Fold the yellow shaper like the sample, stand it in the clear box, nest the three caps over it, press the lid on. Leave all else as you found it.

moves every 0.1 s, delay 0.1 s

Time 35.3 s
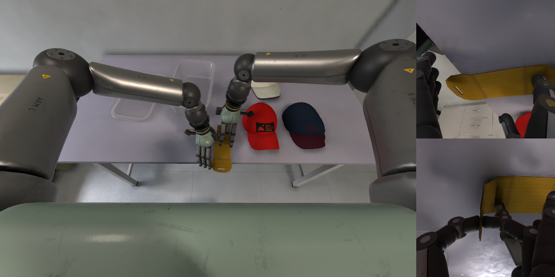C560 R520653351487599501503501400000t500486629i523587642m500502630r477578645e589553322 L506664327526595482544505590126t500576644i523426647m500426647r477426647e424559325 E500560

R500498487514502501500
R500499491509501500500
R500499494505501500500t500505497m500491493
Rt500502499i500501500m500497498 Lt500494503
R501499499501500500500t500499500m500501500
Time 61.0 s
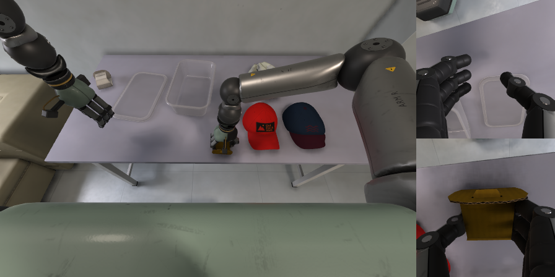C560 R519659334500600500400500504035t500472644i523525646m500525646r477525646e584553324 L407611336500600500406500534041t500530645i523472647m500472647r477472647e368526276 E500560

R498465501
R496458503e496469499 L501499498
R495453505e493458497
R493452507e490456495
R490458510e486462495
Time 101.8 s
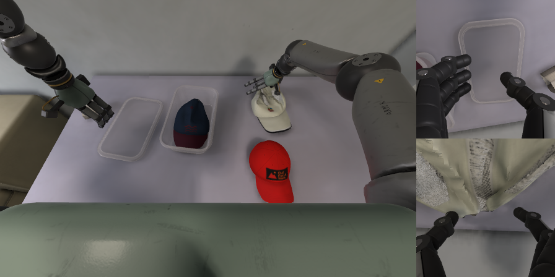C560 R580657422492592539402500479079t500451645i523602629m500548647r477602629e587560322 L407611335500600500406500534041t500530645i523472647m500472647r477472647e367526275 E500560

R499517498
R501515498
R500510498
R500505497
R501501498
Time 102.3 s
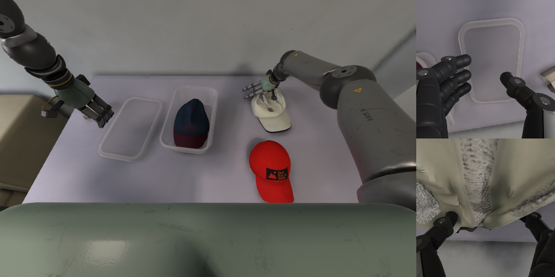C560 R579665422491592539402500478080t500451645i523602629m500548647r477602629e582567322 L407611335500600500406500534041t500530645i523472647m500472647r477472647e367526275 E500560

hold
Rt500502500m500498500
Rt500506500m500495500
Rt500505500
Rm500495500
Rm500495500
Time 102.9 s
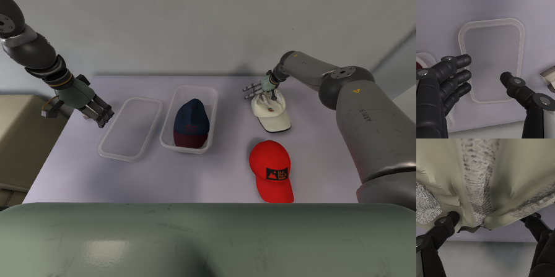C560 R579665422491591539402500478075t500454645i523602629m500546646r477602629e582567323 L407611336500600500406500534041t500530645i523472647m500472647r477472647e367526276 E500560

Rm500495500
Rt500502500m500495500
Rt500504500m500495500
Rt500504500m500495500
Rt500504500m500495500
Rt500505500m500495500
Rm500495500
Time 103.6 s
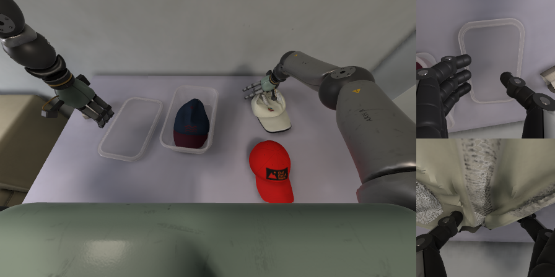C560 R579665422491591539402500478062t500459645i523602629m500539646r477602629e582567323 L407611336500600500406500534041t500530645i523472647m500472647r477472647e367526276 E500560

Rt500505500m500495500
Rt500505500m500495500
Rt500505500m500495500
Rt500505500m500495500
Rt500505500m500495501
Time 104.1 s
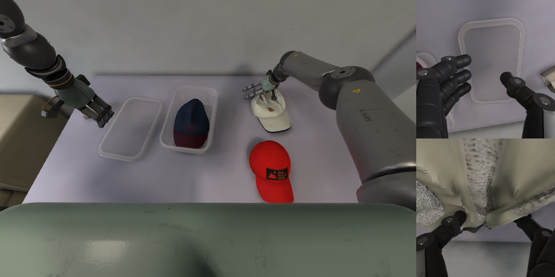C560 R579665422492591540402500478052t500464645i523602629m500533646r477602629e582567323 L407611336500600500406500534041t500530645i523472647m500472647r477472647e367526276 E500560

Rt500505500m500495500
Rt500505500m500495500
Rt500506500m500495500
Rm500495500
Rt500506500m500495500
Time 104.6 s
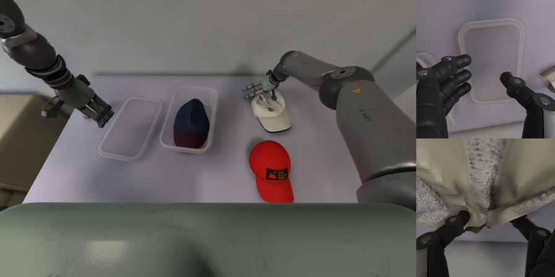C560 R579665422492591540402501479040t500469645i523602629m500527647r477602629e582567323 L407611336500600500406500534041t500530645i523472647m500472647r477472647e367526276 E500560

Rt500506500m500495500
Rt500506500m500495500
Rt500506500m500495500
Rt500506499m500495500
Rt500506499m500495500
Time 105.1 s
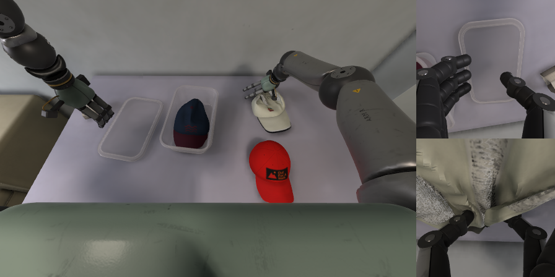C560 R579665422492591540402501479028t500475645i523602629m500520647r477602629e582567323 L407611336500600500406500534041t500530645i523472647m500472647r477472647e367526276 E500560

Rt500506500m500495500
Rt500505500m500495500
Rt500505500m500495500
Rt500506500m500495500
Rt500506500m500494500
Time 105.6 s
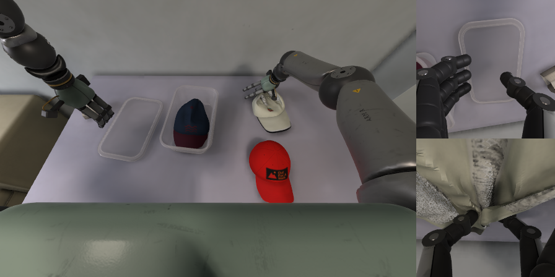C560 R579665422492591540402501479015t500481645i523602629m500514647r477602629e582567323 L407611336500600500406500534041t500530645i523472647m500472647r477472647e367526276 E500560

Rt500506500m500494500
Rt500506500m500494500
Rt500506500m500494500
Rt500506499m500494499
Rt500506499m500493499
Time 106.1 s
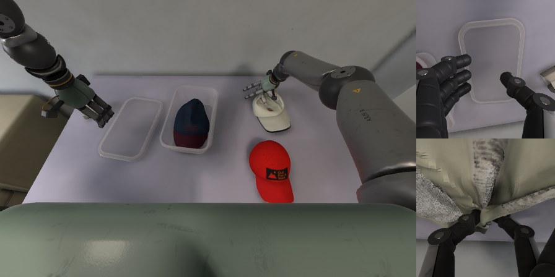C560 R579664422492591540402501479002t500487646i523602629m500507648r477602629e582567323 L407611336500600500406500534041t500530645i523472647m500472647r477472647e367526276 E500560

Rt500507499m500493499
Rt500503499m500496498
Rt500509496i500498502m500486493r500498502
Rt500516493i500494505m500477488r500495505
Rt500519491m500472484r500494505
Ri500494505r500494505
Ri500494505r500494505
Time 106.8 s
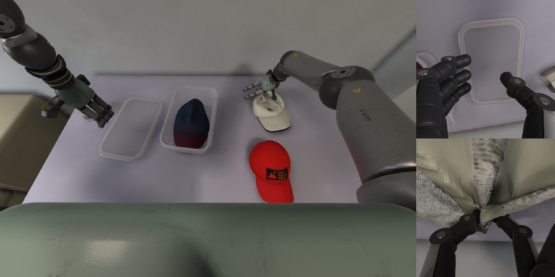C560 R579664422492591540402501479000t500488646i523597634m500506648r477597634e582567323 L407611336500600500406500534041t500530645i523472647m500472647r477472647e368526276 E500560

Ri500493505r500493505
Ri500493505r500493505
hold
Ri500495503r500495503
hold
Rr500496502
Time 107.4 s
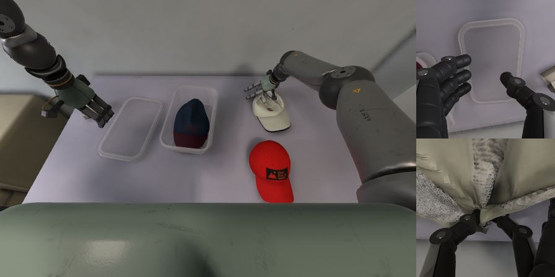C560 R579664422492591540402501479000t500488646i523588640m500506648r477588641e582567323 L407611336500600500406500534041t500530645i523472647m500472647r477472647e367526276 E500560

R500495496i500496502r500496502
R500486494r500496502
R502476493t500516493i500496502m500476487r500496502
R502471490t500512495i500496502m500483492r500496502
R502467487t500510496i500496502m500485493
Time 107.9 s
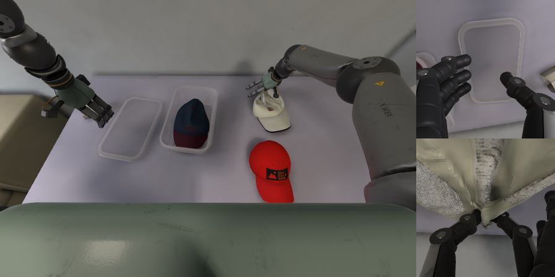C560 R579656420492591540402500479000t500488646i523583643m500506648r477581644e591558321 L407610335500600500406500534041t500530645i523472647m500472647r477472647e367526275 E500560

R502464485r500497501
R502462483i500497501
R501460481e522471488
R501460479499501500500t500511495i500498501m500484492r500499500e519471487
R502459477t500513495m500481491
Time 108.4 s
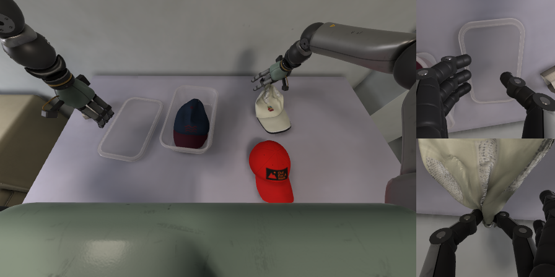C560 R580637412492591540402500479000t500488646i523579645m500506648r477578645e603546315 L407611335500600500406500534041t500530645i523472647m500472647r477472647e367526275 E500560

R502459475499502500500t500511495m500484492
R502458474t500513495m500481491
R501459475499502500500t500514494m500479489
R500458474498502500500t500516493m500477488
R496458475498502500500t500517492m500474486e507478487
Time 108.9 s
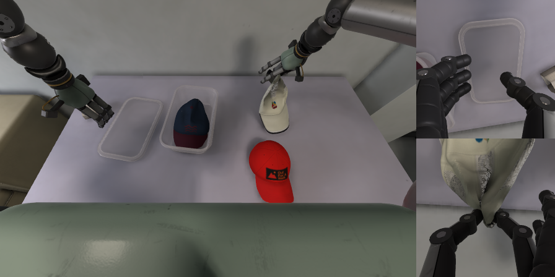C560 R580615399493592539402500482000t500488646i523578645m500506648r477577645e615532305 L407610336500600500406500534041t500530645i523472647m500472647r477472647e367526276 E500560

R491460476498502500500t500519491m500472484e503478489
R484460476498503500500e499479492
R479461477498504500500e495480495
R477461478498503500500e491480498
R475462478498503500500e487474497
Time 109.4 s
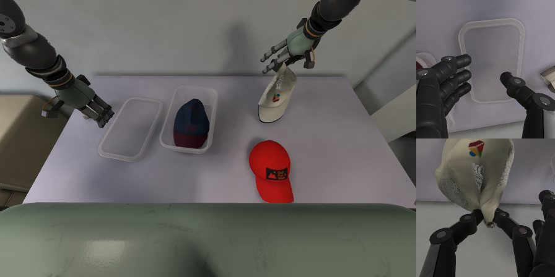C560 R571591385495593537401500488000t500488646i523578645m500506648r477577645e617518298 L407611336500600500406500534041t500530645i523472647m500472647r477472647e367526276 E500560

R474462478498504500500e483468496
R474464477498504500500e481465494
R470469478498503500500e479469495
R466475478498503500500e475471497
R462484479498504500500e473477501
